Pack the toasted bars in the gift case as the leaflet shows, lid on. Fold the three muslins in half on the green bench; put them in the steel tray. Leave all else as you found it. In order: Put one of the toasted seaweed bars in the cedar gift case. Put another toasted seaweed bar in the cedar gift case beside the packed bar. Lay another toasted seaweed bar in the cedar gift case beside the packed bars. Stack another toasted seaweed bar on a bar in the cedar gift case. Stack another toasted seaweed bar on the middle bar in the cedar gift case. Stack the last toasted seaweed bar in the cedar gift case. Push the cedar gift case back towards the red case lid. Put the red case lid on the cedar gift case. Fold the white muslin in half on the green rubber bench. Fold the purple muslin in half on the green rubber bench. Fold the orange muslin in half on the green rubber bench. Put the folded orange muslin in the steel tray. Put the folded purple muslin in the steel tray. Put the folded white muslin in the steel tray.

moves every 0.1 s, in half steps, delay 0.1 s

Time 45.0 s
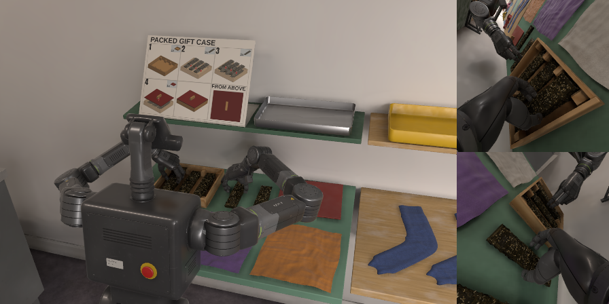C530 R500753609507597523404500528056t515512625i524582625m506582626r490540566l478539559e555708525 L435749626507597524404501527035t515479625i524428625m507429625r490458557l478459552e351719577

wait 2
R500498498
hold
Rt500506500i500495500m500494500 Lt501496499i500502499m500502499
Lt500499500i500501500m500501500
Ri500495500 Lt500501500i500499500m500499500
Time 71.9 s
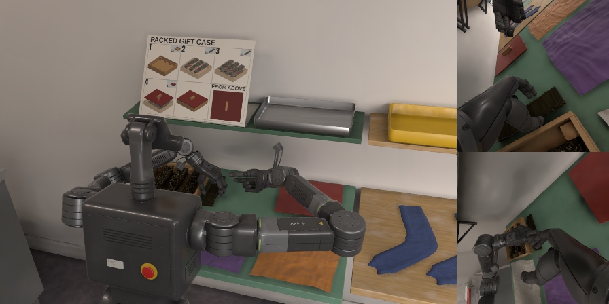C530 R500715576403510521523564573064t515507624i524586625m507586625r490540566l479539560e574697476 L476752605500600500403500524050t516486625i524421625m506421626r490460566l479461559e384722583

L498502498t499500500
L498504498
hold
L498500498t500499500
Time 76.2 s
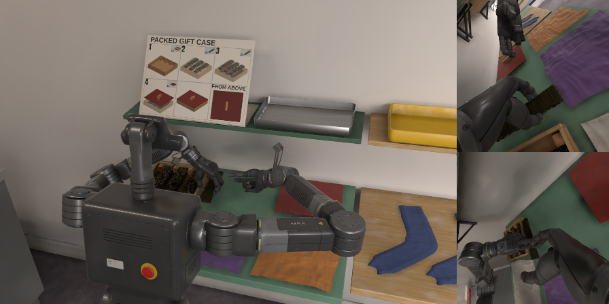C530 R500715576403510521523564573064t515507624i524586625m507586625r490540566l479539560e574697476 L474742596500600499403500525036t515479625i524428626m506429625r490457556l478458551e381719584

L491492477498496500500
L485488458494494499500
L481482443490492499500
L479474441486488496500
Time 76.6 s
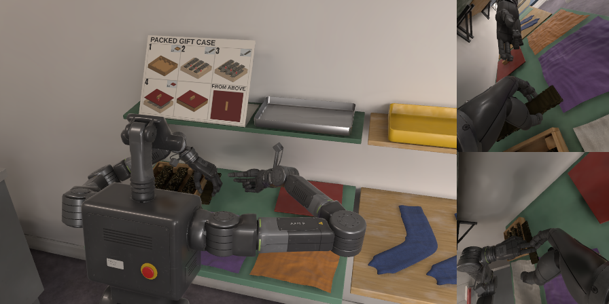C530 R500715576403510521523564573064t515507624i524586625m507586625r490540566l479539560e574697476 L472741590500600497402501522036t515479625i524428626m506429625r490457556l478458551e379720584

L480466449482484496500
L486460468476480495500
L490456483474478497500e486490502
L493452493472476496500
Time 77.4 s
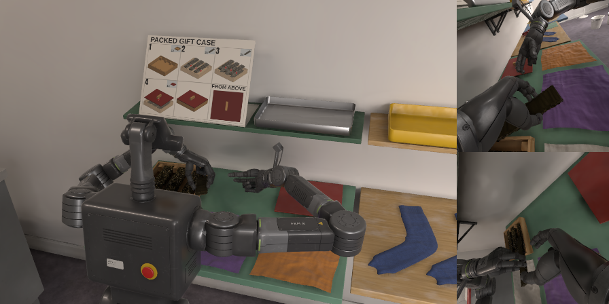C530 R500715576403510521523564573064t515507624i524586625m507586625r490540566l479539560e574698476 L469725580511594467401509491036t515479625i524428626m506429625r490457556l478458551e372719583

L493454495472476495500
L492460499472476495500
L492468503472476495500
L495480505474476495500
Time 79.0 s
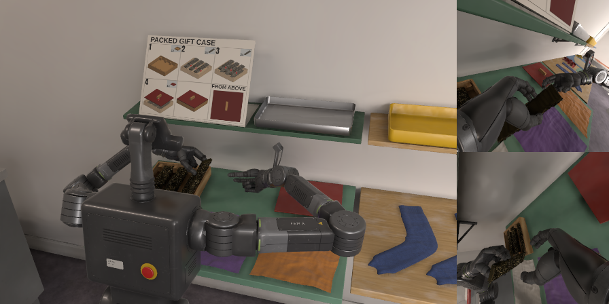C530 R500715576403510521523564573064t515507624i524586625m507586625r490540566l479539560e574698476 L468712585559548434430488429036t516479624i523429625m506429625r490457556l478458551e358726577

L495496507472476495500
L495496507472474496500
L497496508472474496500
L497496508474476495500
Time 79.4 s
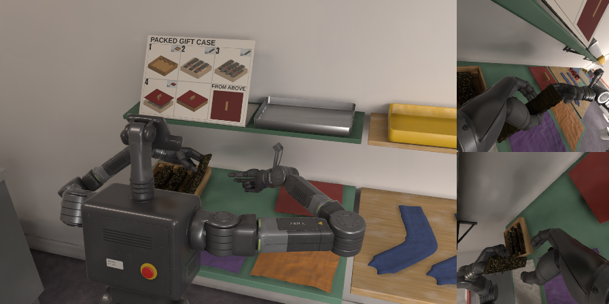C530 R500715576403510521523564573064t515507624i524586625m507586625r490540566l479539560e574697476 L468711587571533438443476421036t516479624i523429625m506429625r490457556l478458551e354727574

L497496508474476495500t500492499
L497496506472476495500
L497494506472476495500
L497496506472476495500
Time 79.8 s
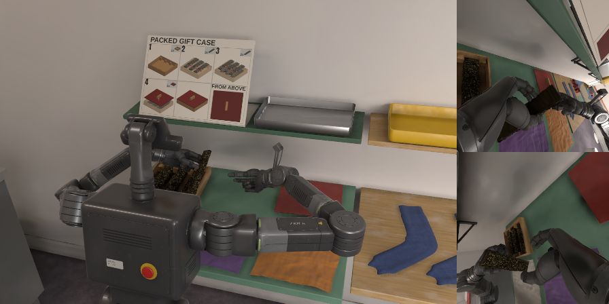C530 R500715576403510521523564573064t515507624i524586625m507586625r490540566l479539560e574698476 L468710589582520446456462419036t516480624i523429625m506429625r490457556l478458551e351728573

L497494508474476495500
L497496506474476495500
L497496506472476495500
L498496504474476495500
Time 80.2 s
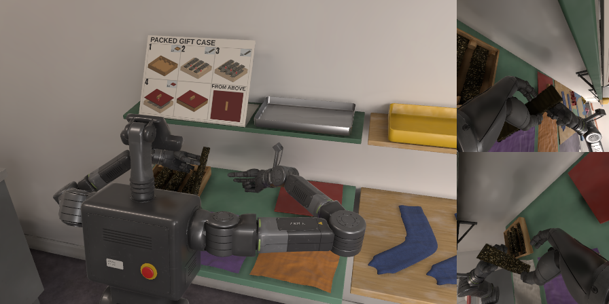C530 R500715576403510521523564573064t515507624i524586625m507586625r490540566l479539560e574698476 L468709591590508458468449420036t515480624i523429625m506429625r490457556l478458551e350729571

L498494504478480495500
L498496502484486498500
L498498502488490498500
hold
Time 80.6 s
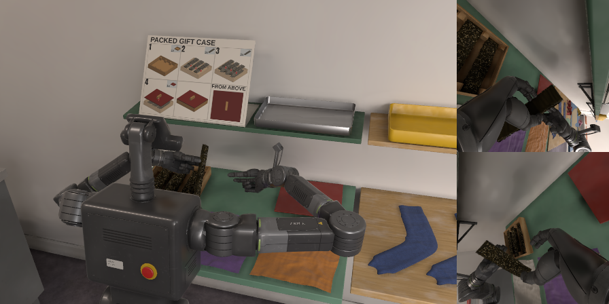C530 R500715576403510521523564573064t515507624i524586625m507586625r490540566l479539560e574698476 L468708592595501469476439425036t515480624i523429625m506429625r490457556l478458551e350731570

hold
hold
R492498501
R484498502
R471498506
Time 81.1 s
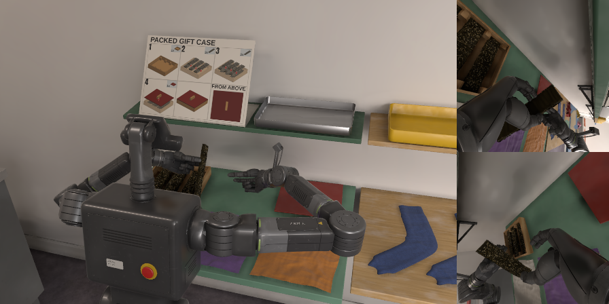C530 R499715576403510521523564573064t515507624i524586625m507586625r490540566l479539560e574698476 L468708592596500471477438425036t515480624i523429625m506429625r490457556l478458551e351731570

R461498509
R450498514
R446498515
R444500515
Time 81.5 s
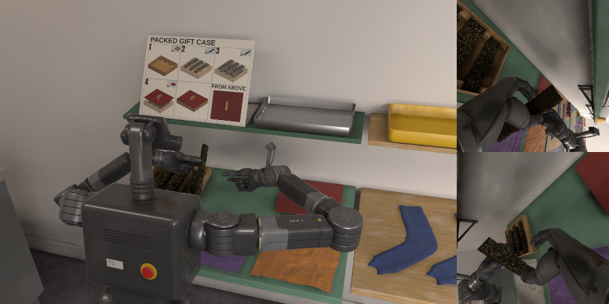C530 R492715578403510521523564573064t515507624i524586625m507586625r490540566l479539560e574698482 L469708592596500471477438425036t515480624i523429625m506429625r490457556l478458551e351731570

R444500515
R448500514
R454498512
R467498508500500498500e492494533
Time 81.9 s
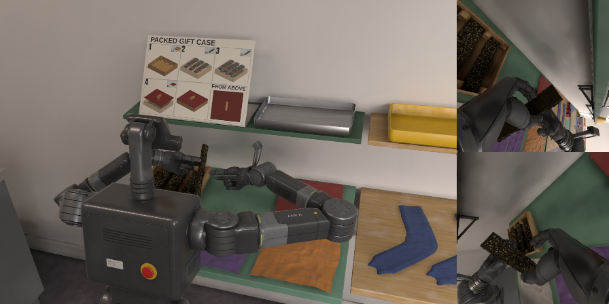C530 R482716582403510521523564573064t515507624i524586625m507586625r490540566l479539560e572699492 L468708592596500471477438425036t515480624i523429625m506429625r490457556l478458551e351731570

R477498505
L500496498
R496498499
hold
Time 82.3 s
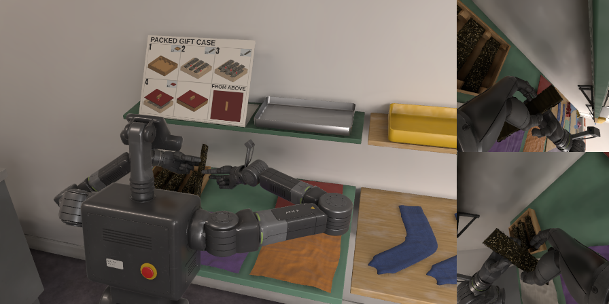C530 R477716583403511521523564573064t515507624i524586625m507586625r490540566l479539560e571698497 L468708592596500471477438425036t515480624i523429625m506429625r490457556l478458551e351731570

R498498498
hold
Lt499492499i500504500
hold
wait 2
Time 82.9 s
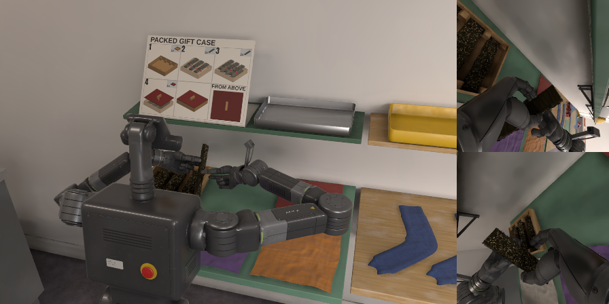C530 R476716583403511521523564573064t515507624i524586625m507586625r490540566l479539560e571698497 L469708592596500471477438425036t514479624i524429625m506429625r490457556l478458551e351731570

R500498498
hold
Lt502492499
hold
hold
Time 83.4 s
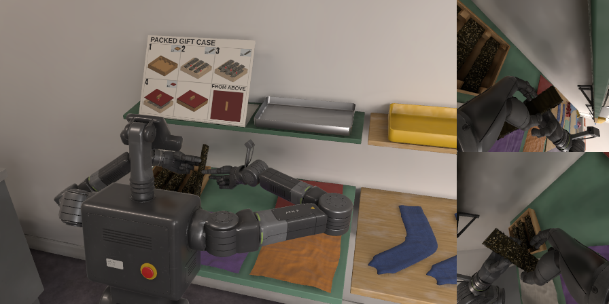C530 R477716583403511521523564573064t515507624i524586625m507586625r490540566l479539560e571698497 L469708592596500471477438425036t514479624i524429625m506429625r490457556l478458551e351731570

R498498500t500501500m500499500
R494498499t500506500i500498500m500497500r500500499l500500499
R490498501t500503500m500498500r500500501l501500500
R486498500t500502500i500499500l501500500
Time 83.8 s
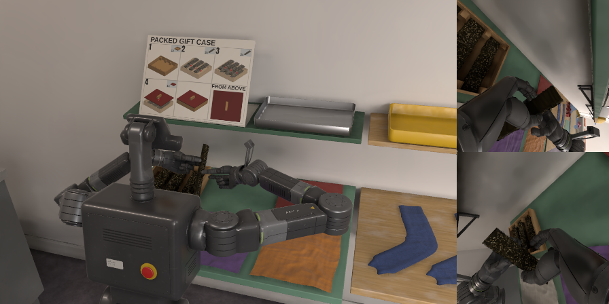C530 R476716583403511521523564573060t515510624i524585625m507584625r490540565l479539559e571698498 L469708592596500471477438425036t515479624i524429625m506429625r490457556l478458551e351731570

R486498502t500506500i500496500m500497500r500501499l500500499
R488498502t500500499i500499500m500499500r500501500l499500500
R488498502t500504500i500497500m500497500r500500499l500500499 L498498498
R488498500502498500500t500498500i500499500m500499500r500500501l500500501
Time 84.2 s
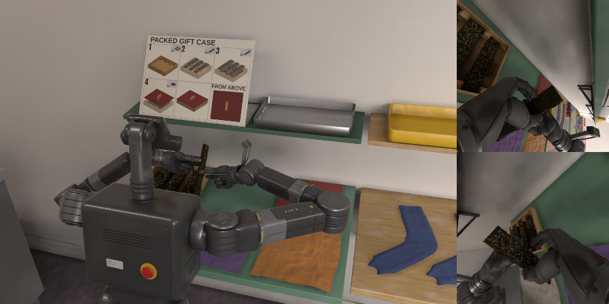C530 R474716584403511521523564573054t515513624i524582625m507582625r490541565l479539559e570698500 L469708592596500471477438425036t515479624i524428625m506429625r490457556l478458551e351731570

R488498500
R488498500
R490498501
hold
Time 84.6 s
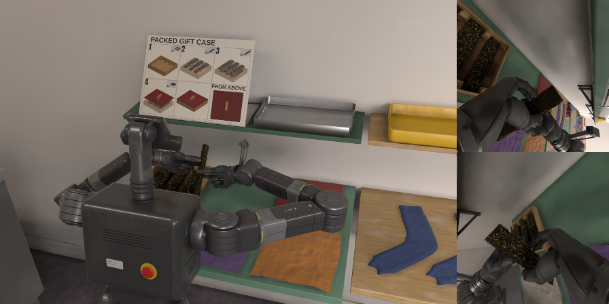C530 R471716585403511520522564574054t515512624i524581625m506581625r490541566l479539560e569699502 L468708592596500471477438425036t515479624i524428625m506429625r490457556l478458551e351731570

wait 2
R496498499t500505500i500495500m500495500
R494498499
Rt500505500i500495500m500495500
Rt500504500i500495500m500495500
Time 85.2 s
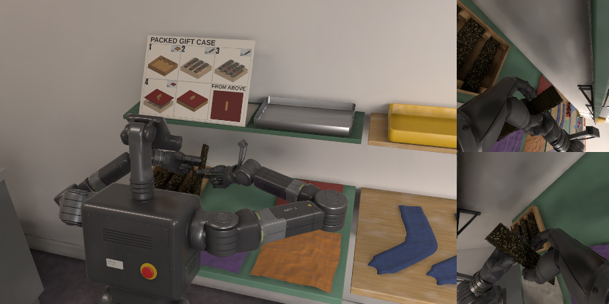C530 R471716585403511520522564574048t515515624i524578625m506578626r490541566l479539560e569699503 L468708592596500471477438425036t515479624i524428625m506429625r490457556l478458551e351731570

Rt500504500i500495500m500495500
Rt500504500i500495500m500495500
Rt500504500i500495500m500495500
Rt500499500i500497500m500499500
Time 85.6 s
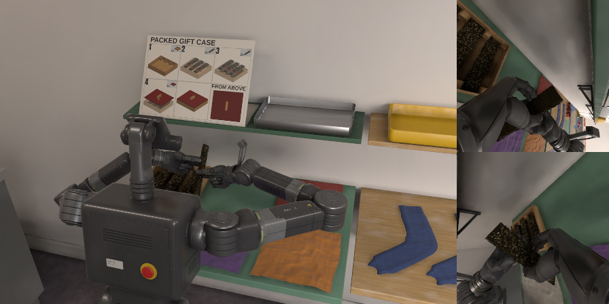C530 R470716585403511520522564574038t515519624i524573626m506572626r490541566l479539560e569699503 L468708592596500471477438425036t515479624i524428625m506429625r490457556l478458551e351731570

Rt500504499m500498499r500500499l500500499
Rt500508498i500497499m500497498r500500497l500500497
Rl501500497
Rt500508499i499496499m500496499r500500497
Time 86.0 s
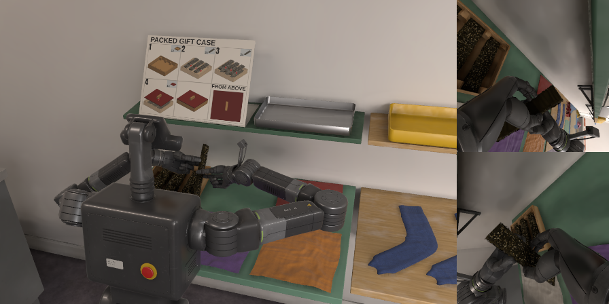C530 R470716585403511520522564574037t515520624i524571626m507571625r490541565l479539559e569699503 L468708592596500471477438425036t515479624i524429625m506429625r490457556l478458551e351731570

Rr500500497l501501498
Rl500500498
Rr500500497l500500498
Rr500500497l500500498
hold
